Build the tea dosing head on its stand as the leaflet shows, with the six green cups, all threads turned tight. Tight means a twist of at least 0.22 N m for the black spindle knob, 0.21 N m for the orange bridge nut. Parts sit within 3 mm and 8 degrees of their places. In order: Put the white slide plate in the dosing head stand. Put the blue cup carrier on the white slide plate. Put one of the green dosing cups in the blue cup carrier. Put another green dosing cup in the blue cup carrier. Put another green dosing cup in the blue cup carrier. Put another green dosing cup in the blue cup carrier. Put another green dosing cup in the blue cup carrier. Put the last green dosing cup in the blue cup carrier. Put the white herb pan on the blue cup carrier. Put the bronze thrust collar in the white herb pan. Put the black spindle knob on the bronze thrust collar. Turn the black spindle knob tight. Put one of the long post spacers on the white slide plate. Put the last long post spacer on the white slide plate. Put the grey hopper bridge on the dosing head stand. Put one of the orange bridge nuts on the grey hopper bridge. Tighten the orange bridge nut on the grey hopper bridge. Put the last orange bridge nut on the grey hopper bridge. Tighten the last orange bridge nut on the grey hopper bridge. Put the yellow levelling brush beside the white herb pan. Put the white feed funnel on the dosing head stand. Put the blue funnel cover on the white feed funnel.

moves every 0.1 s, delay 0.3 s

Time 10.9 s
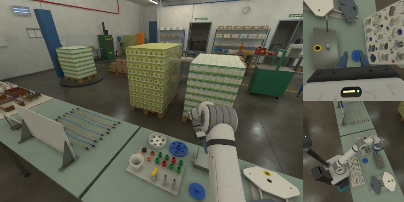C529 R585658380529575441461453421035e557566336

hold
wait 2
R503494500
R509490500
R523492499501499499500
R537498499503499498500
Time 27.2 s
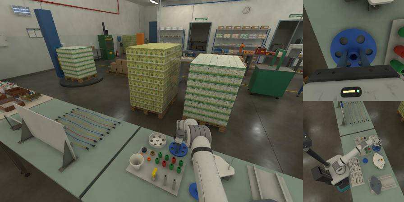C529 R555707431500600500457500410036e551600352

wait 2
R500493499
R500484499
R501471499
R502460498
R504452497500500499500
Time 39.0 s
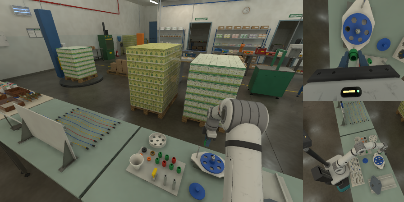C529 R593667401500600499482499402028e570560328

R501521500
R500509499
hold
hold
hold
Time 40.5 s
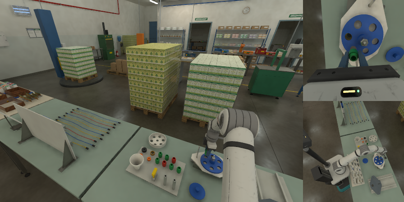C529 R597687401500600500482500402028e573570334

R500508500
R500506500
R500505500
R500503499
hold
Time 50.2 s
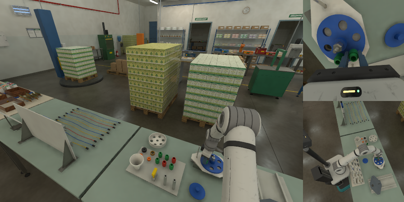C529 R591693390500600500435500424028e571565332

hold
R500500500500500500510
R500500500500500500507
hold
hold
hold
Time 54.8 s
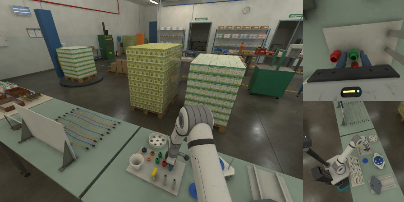C529 R535704387500600500457500410039e539567337

hold
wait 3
R500492500
R501483500
R502469500
R505457500
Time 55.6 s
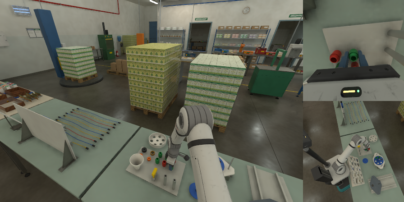C529 R535704387500600500457500410029e539567337

R509449502
R515448503
R524451505
R532457506
R540466508
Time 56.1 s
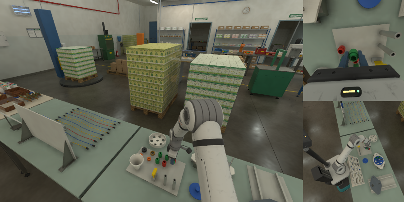C529 R537686387500600500457500410029e540556329

R547475510
R551482511
R553486511
R554488510
R554488511
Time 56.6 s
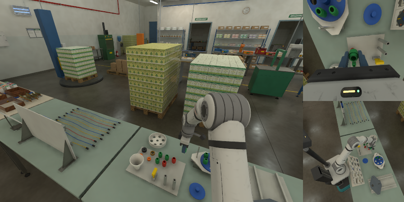C529 R556665391499600500457500410029e550547320

R553489511
R553492511
R552503510
R548516509
R538532508
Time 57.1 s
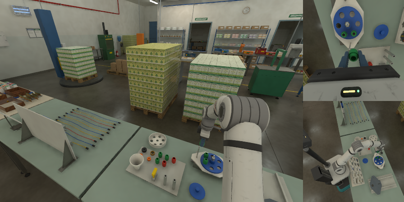C529 R584658397499600500457500410029e563551321

R526544506
R515549503
R508546501
R503535500
R501522500
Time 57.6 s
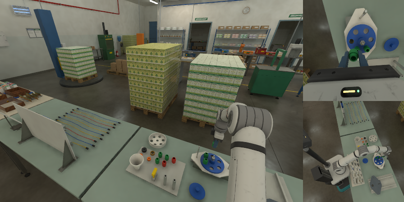C529 R608672402499600499457499410029e578567331

R500510500
hold
hold
hold
hold
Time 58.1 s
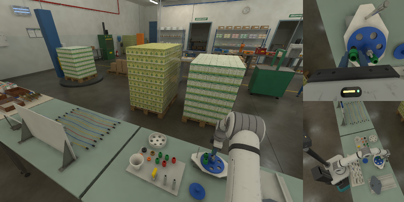C529 R609686402500600500457500410029e579573334

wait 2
R499504500
R499508500
R500512500
R501513500
R500510500
R500507499
R500506499
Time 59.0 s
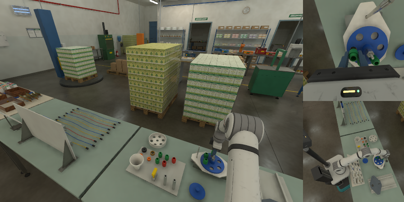C529 R609690402500600500457500410029e580576335

R500506500
hold
hold
hold
R500500500500500500510
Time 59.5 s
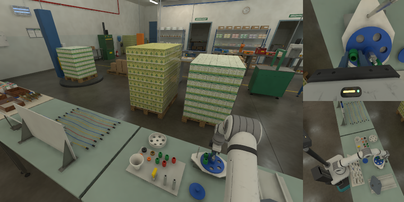C529 R609694402500600500457500410029e580578336

R500500500500500500506
hold
hold
hold
hold
hold
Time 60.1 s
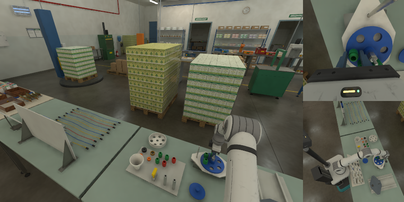C529 R609694402500600500457500410036e580578336

hold
R500493499
R500485499
R499472500
R496462500
R491455500
R484453500500500500505
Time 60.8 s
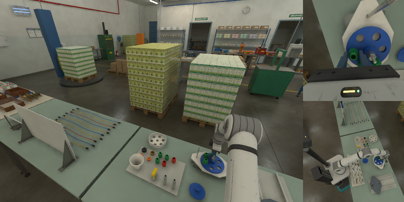C529 R609690402500600500457500410035e580574334

R474458501
R464467501
R456483501
R451496502
R449505502
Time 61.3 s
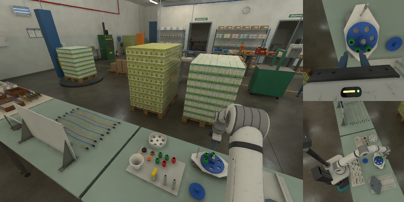C529 R602669403500600501457501410037e573562329

R449509502
R449511502
R449511502
R449510502
R449510502
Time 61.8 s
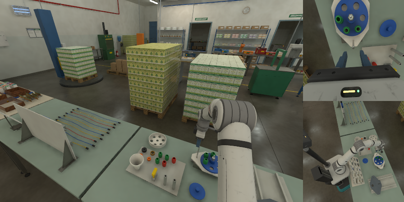C529 R573667403500600500457500410040e557556328

R450513501
R451516501
R455522501
R460529502
R471535502
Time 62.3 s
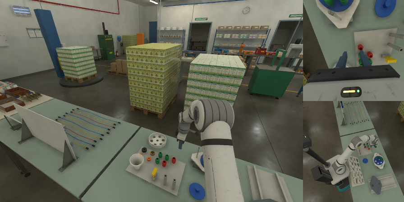C529 R549672404500600500457500410040e547558331

R481537501
R491529500
R497518500
R499508500
hold
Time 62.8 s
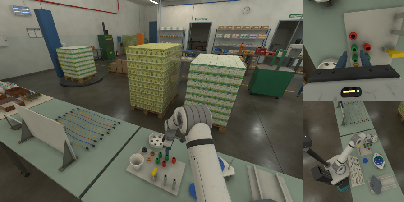C529 R529691404500600500457500410040e536569338

hold
hold
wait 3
R500505499
R500512499
R500519499
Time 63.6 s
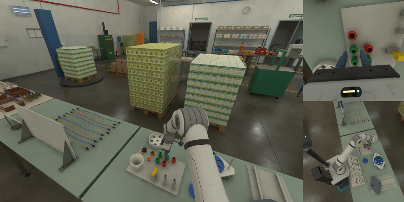C529 R529694405500600500457500410040e536570339

R500521500
R500517500
R500511500
hold
hold
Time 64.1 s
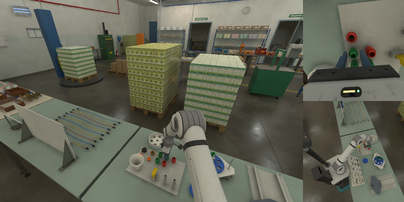C529 R529702404500600500457500410040e536575342

R500500500500500500460
hold
hold
hold
hold
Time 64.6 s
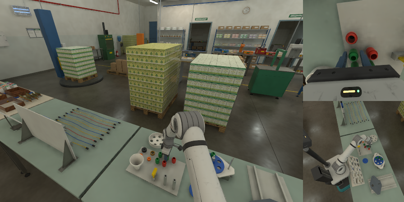C529 R529704405500600500457500410031e535577343

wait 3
R501493499
R502484499
R506472498
R512463495
R524461491
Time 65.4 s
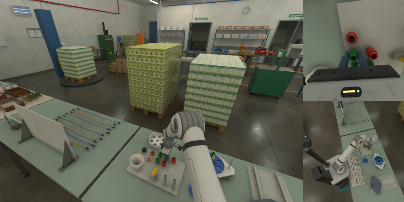C529 R529702404500600500457500410029e536574341

R535464487
R542472484
R546480483
R548485483
R549487482
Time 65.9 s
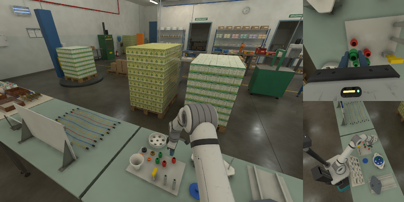C529 R541684400500600501457500410029e544560332

R549488482
R549488482
R549488482
R549491481
R549497482
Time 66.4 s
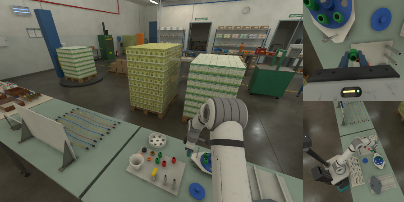C529 R565677392499600500457500410029e555554326

R547506483
R537520487
R525531491
R512528495
R504519498
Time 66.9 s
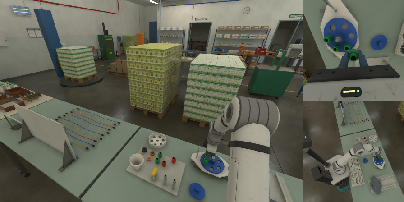C529 R593675382499600500457500410029e571553321

R500509499
hold
hold
hold
hold
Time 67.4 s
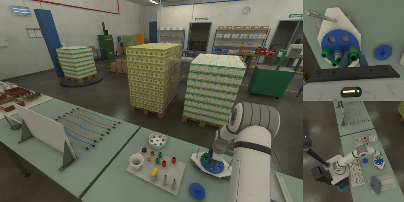C529 R598686380500600500457500410029e575557324

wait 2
R500504500
R501508500
R501512500
R500512500
R500510500
R500508500
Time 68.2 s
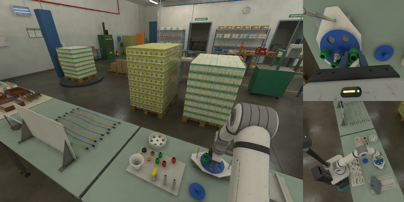C529 R598688380500600500457500410029e575559325

R500507500
R500505500
hold
hold
R500500500
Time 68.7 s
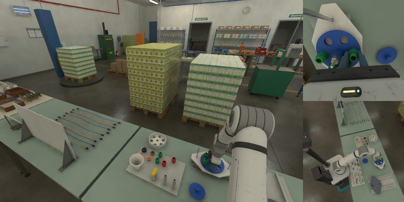C529 R598694380500600500457500410029e576562328

hold
R500500500500500500510
R500500499500500500506
hold
hold
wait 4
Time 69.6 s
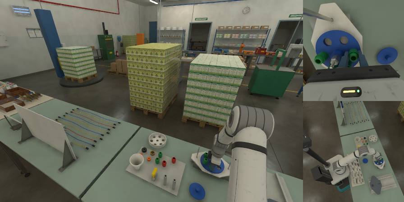C529 R598694380500600500457500410034e576562328

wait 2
R499493500
R499485500
R496473501
R491464504500500500505
R479462508
R468468512
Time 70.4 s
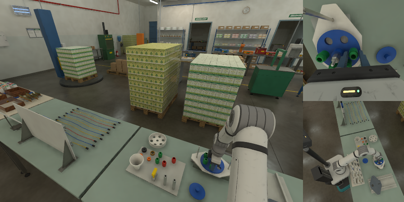C529 R598690380500600500457500410035e575558325

R459482515
R454495518
R452504519
R452508519
R453510518
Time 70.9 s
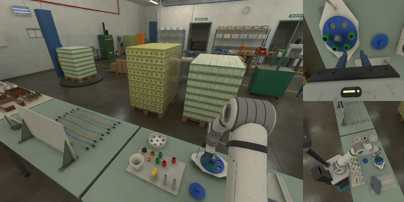C529 R585675385500600500457500410040e566552322

R453510518
R452510519
R452510518
R452510518
R453510518
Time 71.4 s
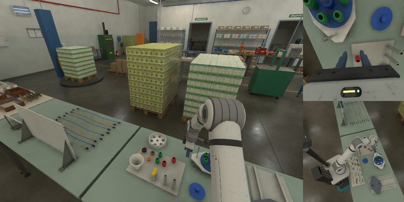C529 R557679396500600500457500410040e549557330

R453510518
R454512518
R458516516
R464519513
R477517509
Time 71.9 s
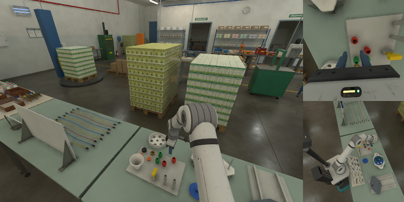C529 R531685405500600500457500410040e536567337

R490513504
R498507501
R500502500
hold
hold
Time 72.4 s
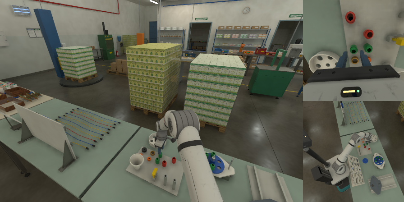C529 R517694410500600500457500410040e529575341

hold
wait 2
R500506500
R499512500
R499518499
R500521499
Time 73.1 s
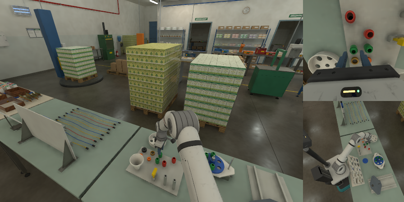C529 R518695410500600500457500410040e529575342

R501517500
R500512500
hold
hold
R500500500500500500460
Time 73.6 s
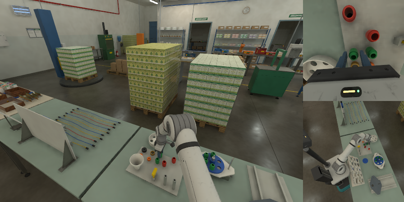C529 R517704410500600500457500410040e529581344

hold
hold
hold
hold
hold
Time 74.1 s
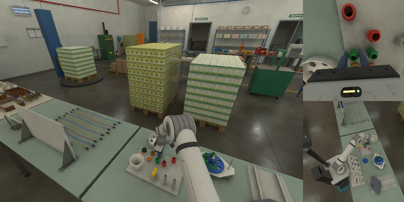C529 R517704410500600500457500410029e529582344

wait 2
R501492499
R501483499
R502469499
R504457499
R510449498
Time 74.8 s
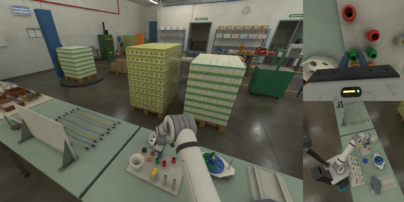C529 R518701410500600500457500410029e529579343

R516448497
R524451495
R533458493
R542468492
R549477491
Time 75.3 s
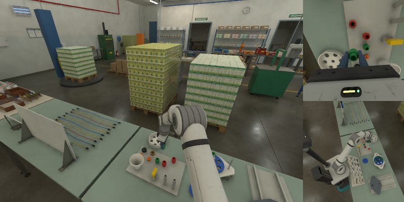C529 R525675409500600500457500410029e534563334

R553485490
R554489490
R554491489
R553491489
R554491489
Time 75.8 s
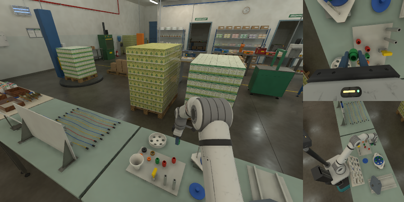C529 R548664405500600500457500410029e545555328

R554490490
R554490490
R554491490
R554492489
R553495489
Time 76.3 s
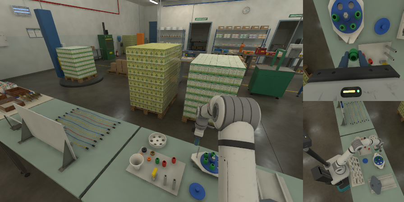C529 R580659399500600500457500410029e561551322

R551506490
R547519491
R537534494
R526545495
R515549497
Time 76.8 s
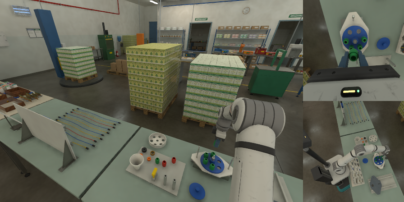C529 R606659394499600500457500410029e572553321

R508546499
R503534499
R501521500
R500510500
hold
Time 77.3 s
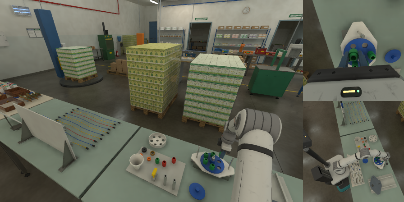C529 R616682392500600499457499410028e582565327

hold
hold
R500499499
hold
hold
hold
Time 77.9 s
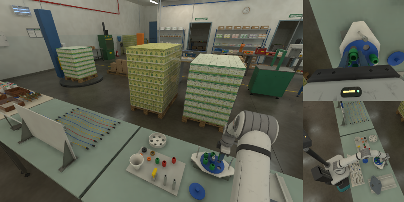C529 R616686392500600500457500410028e583568329

R500504500
R499509501
R499512501
R500512500
R500510499
R500508499
R500506500
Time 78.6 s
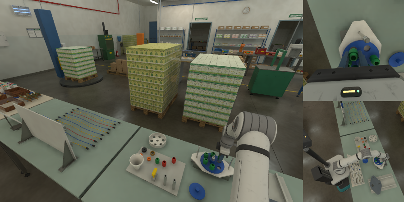C529 R616689392500600500457500410028e584570330

R500505500
R500503500
hold
hold
R500501500500500500510
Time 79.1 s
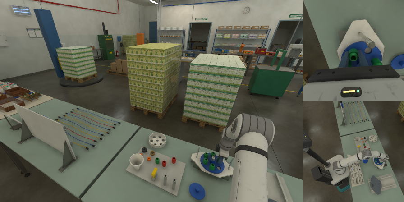C529 R616694392500600500457500410028e585573331

R500501500500500500507
hold
hold
hold
hold
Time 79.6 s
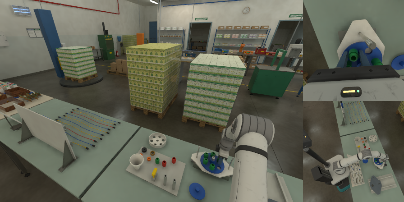C529 R616694392500600500457500410035e585573332

R500493500
R500484500
R499470499
R497459499
R493452500
R488450501
R480451501
